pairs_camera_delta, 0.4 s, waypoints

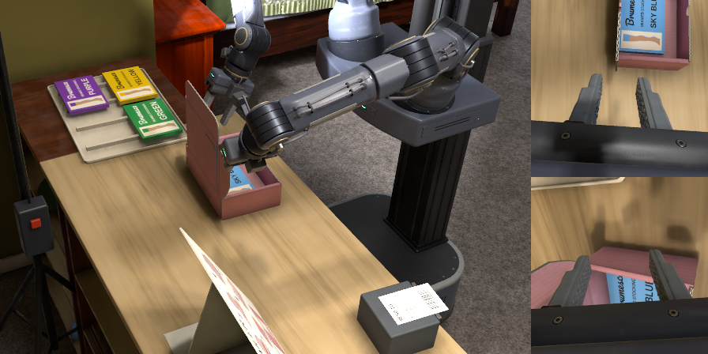R -132 -151 1917, -45 81 37, 78 16 60, 58. L -56 -29 1567, -28 29 92, 91 -22 34, 34. Base. Camera 1870, 4 -79 -61

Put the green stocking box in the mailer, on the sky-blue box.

R: position x=-62 y=-68 z=+89 rotation rx=-6.6 ry=-9.1 rz=+11.0 grip=-6 | L: position x=+0 y=-1 z=+0 rotation rx=-0.1 ry=+0.0 rz=+0.0 | base forward=+0 left=+0 turn_left=+0.0
